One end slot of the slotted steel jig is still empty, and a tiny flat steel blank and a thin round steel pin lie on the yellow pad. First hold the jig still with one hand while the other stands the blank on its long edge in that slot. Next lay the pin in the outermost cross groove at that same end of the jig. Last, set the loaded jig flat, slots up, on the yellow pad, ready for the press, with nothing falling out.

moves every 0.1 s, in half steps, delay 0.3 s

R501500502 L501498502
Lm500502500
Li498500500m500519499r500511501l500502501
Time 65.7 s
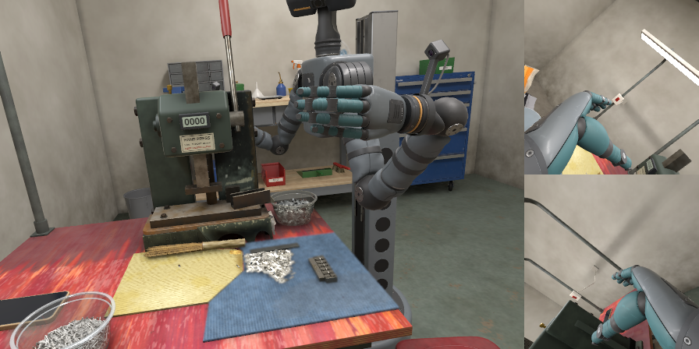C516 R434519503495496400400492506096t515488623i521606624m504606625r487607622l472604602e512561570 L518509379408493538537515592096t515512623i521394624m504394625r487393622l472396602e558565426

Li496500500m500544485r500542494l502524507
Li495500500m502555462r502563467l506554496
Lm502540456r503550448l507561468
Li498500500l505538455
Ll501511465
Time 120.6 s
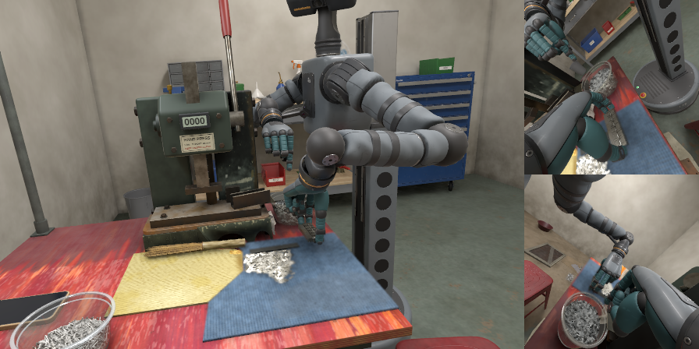C516 R512553448506591459513458410000t521544580i518545624m506543574r490540566l478538560e480536549 L518576407497600499521500402071t515496624i524410625m506410625r490459556l478459551e582534402

L414492469501478502500
L431496473499482503500e447448473
L447498479498488501500e457454481
L455498482498488501500
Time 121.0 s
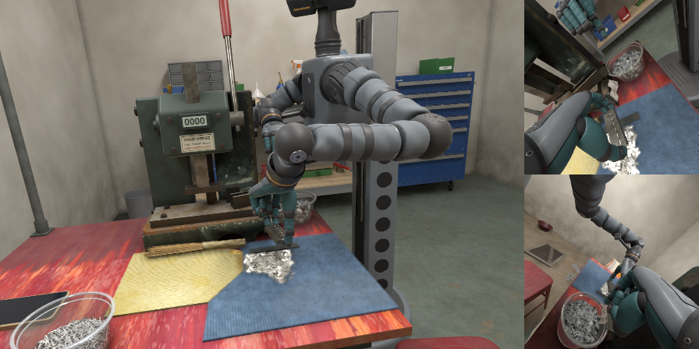C516 R512552448506591459513458410000t521544580i518545624m506543574r490540566l478538560e480536549 L500573400496600499535501406071t515496624i524410625m506410625r490457556l478459551e569527393

L455498480499488503500
L449498478499486503500e450550511
L440500478498486501500e434566521
L431502478500484500500
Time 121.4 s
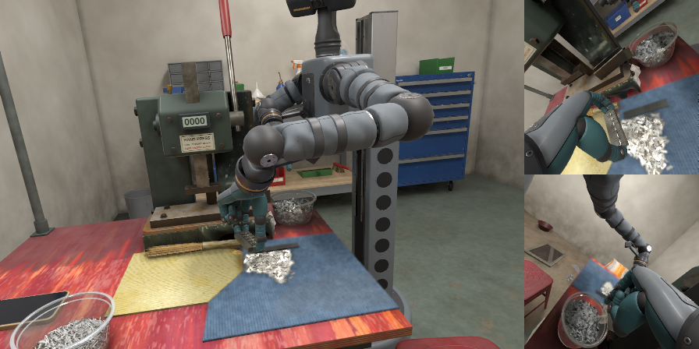C516 R512553448506591459513458410000t521544580i518545624m506543574r490540566l478538560e480536549 L486573394497600498545500411071t515496624i524410625m506410625r490457556l478459551e558519389

L422504471500482500500
L422508471500482500500
L436514478500486500500
L460520486500490500500
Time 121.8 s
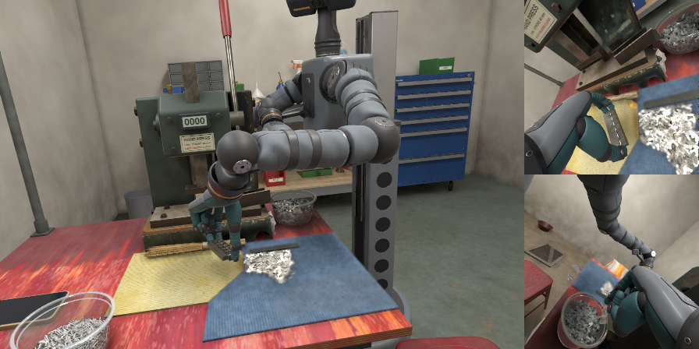C516 R512552448506591459513458410000t521544580i518545624m506543574r490540566l478538560e480536549 L473573388497600498555500416071t515496624i524410625m506410625r490457556l478459551e545529392

L484522494500496500500
L497520499
L501516502500500500500
L502510504
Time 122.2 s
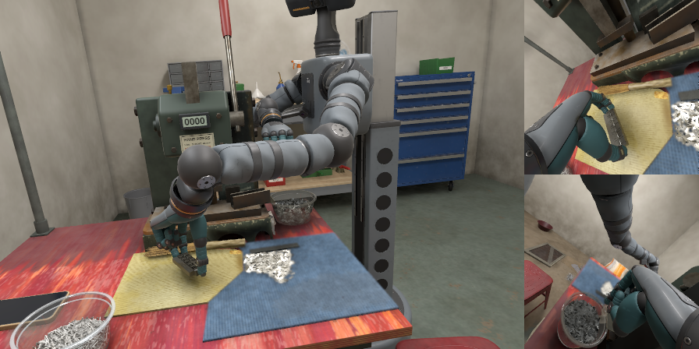C516 R511553448506591459513458410000t521544580i518545624m506543574r490540566l478538560e480536549 L459577383499600499564500423071t515496624i524410625m506410625r490457556l478459551e528530397

L501506502
L501502502500500500500
hold
L504498503
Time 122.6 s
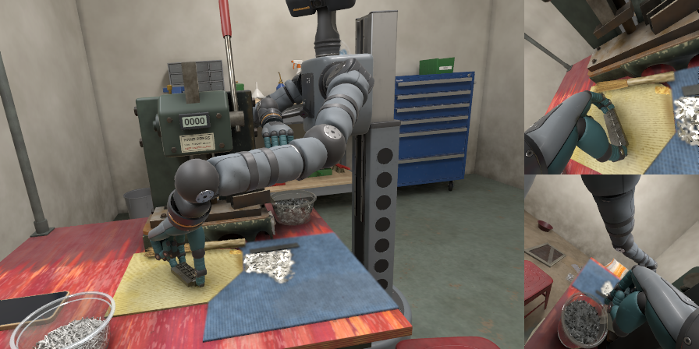C516 R512552448506591459513458410000t521544580i518545624m506543574r490540566l478538560e480536549 L459582383499600500564500423071t515496624i524410625m506410625r490457556l478459551e525531399

hold
Li500510500r500500499
hold
hold
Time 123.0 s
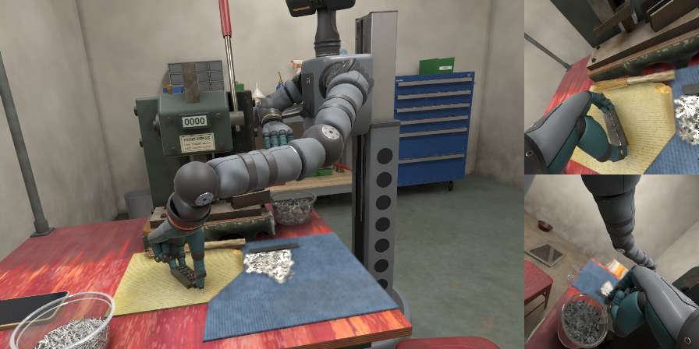C516 R512552448506591459513458410000t521544580i518545624m506543574r490540566l478538560e480536549 L459582383499600500564500423071t515496624i524410625m506410625r490457556l478459551e525531399

L504498505
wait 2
L504498503
hold
Lt501483500i500509501m499508500
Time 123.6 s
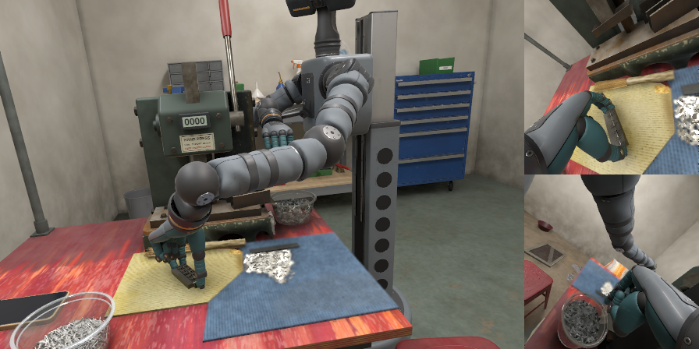C516 R512553448506591459513458410000t521544580i518545624m506543574r490540566l478538560e480536549 L459582383499600500564500423071t515496624i524410625m506410625r490457556l478459551e525531399

Lt500493500i500504500m500503500
Lt500501500i500499500m500499500
Lt500501500
Lt500501500i500498500m500498500
Lt500502500i500498500m500498500
Lt500504500i500496500m500495500r500500501
Lt500509500i500491500m500489500r500501502l500501501
Lt500510500i499490500m500484500r500502506l500502505
Lm500486500r500501504l500501504
Lm500496500r500501503l501501506
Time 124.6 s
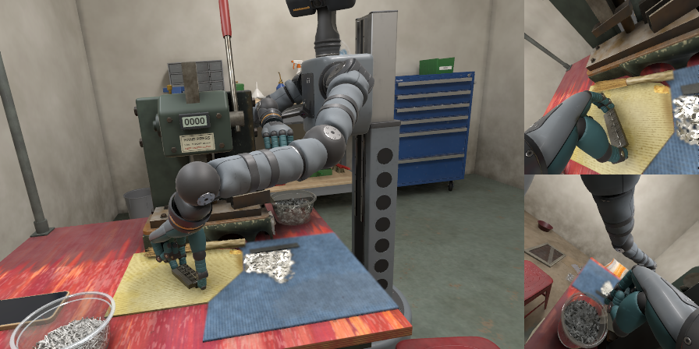C516 R512552448506591459513458410000t521544580i518545624m506543574r490540566l478538560e480536549 L459582383499600500564500423078t515500624i524406625m506406625r490457556l478459551e525531399

Lm500504500r500502504
Ll501501504
Ll500500502
Lm500501500r500500502
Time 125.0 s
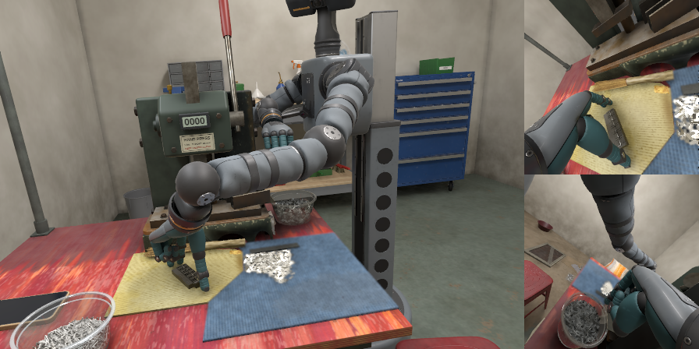C516 R512553448506591459513458410000t521544580i518545624m506543574r490540566l478538560e480536549 L459582383499600500564500423096t515509624i524396625m506391625r490459561l478460555e525531399

Lm500501500r500499501
Lr500499501
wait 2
L502484504
L504470503
L507454501498498501500
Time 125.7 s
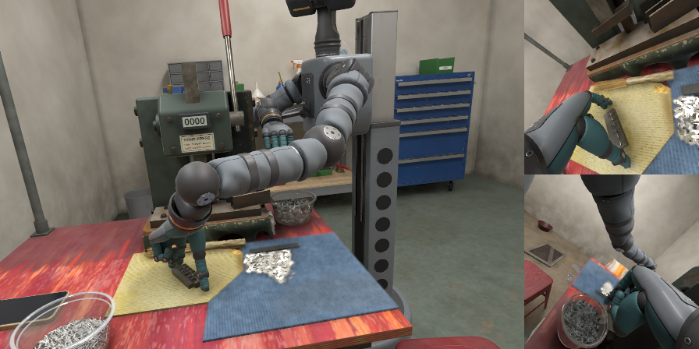C516 R512552448506591459513458410000t521544580i518545624m506543574r490540566l478538560e480536549 L459582383499600500564500423096t515510624i524396625m506396625r490460566l478461559e525531399

L513440500495498504500
L529430495488500512500
L544426490483500519500
L547436492481500520500
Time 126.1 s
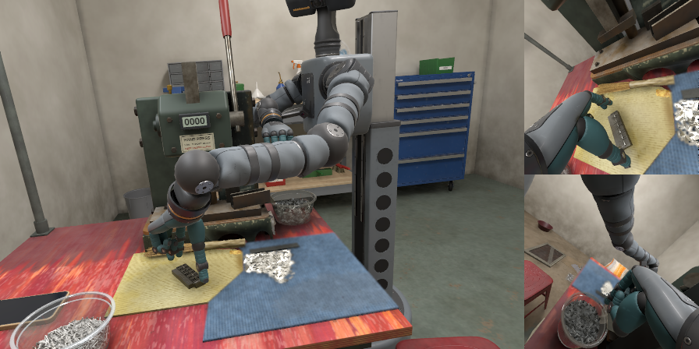C516 R512553448506591459513458410000t521544580i518545624m506543574r490540566l478538560e480536549 L459577383499600499564500423096t515510624i524396625m506396625r490460566l478461559e527530397

L542452495484500517500
L536464496486500513500e568458485
L530472497488500512500e555460489
L521480498491502509500e537482498
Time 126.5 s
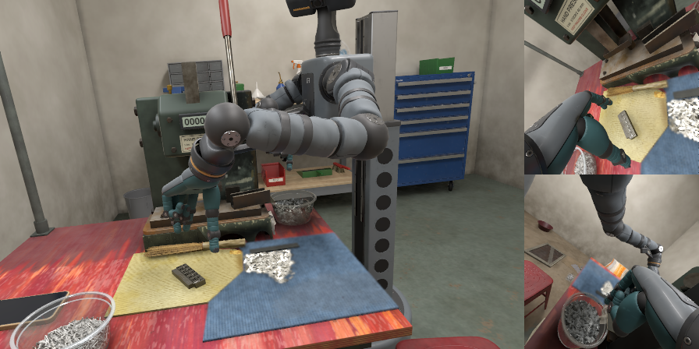C516 R512552448506591459513458410000t521544580i518545624m506543574r490540566l478538560e480536549 L467562380487598488565499424096t515510624i524396625m506396625r490460566l478461559e544525391

L512492501e513496500
L505498502
hold
L504498503
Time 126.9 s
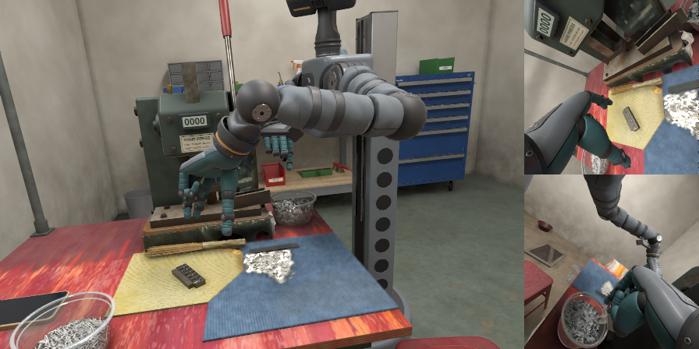C516 R512552448506591459513458410000t521544580i518545624m506543574r490540566l478538560e480536549 L472555379478595479564498424096t515510624i524396625m506396625r490460566l478461559e557518389

hold
hold
hold
hold
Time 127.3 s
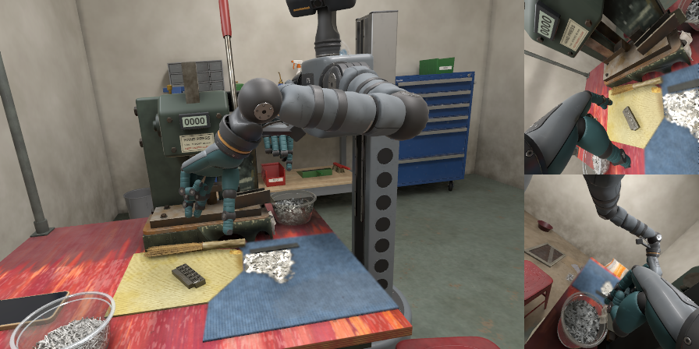C516 R512553448506591459513458410000t521544580i518545624m506543574r490540566l478538560e480536549 L472555379478595479564498423096t515510624i524396625m506396625r490460566l478461559e557518389

hold
hold
hold
hold
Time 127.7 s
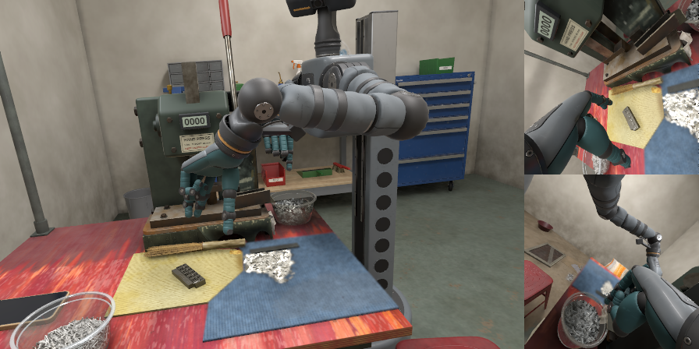C516 R512552448506591459513458410000t521544580i518545624m506543574r490540566l478538560e480536549 L472555379478595479564498423096t515510624i524396625m506396625r490460566l478461559e557518389

done
